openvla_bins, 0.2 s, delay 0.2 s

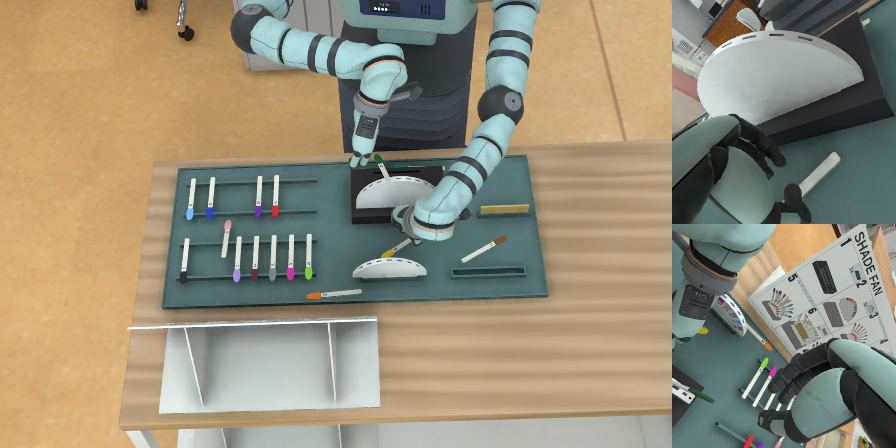R 41 -135 1756, -20 28 94, -21 92 -32, 15, tips 13 25 105, 20 53 105, 5 53 106. L 148 24 1898, 6 58 81, 59 64 -50, 11, tips 14 -23 90, 15 -56 91, 5 -37 62. Base. Camera 1605, -6 -57 -82

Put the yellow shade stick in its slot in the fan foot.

128 128 128 128 128 128 48 128 128 128 128 128 128 128 128 128 129 133 135 128 128 128 35 128 128 128 128 128 128 128 128 128 128 128 128
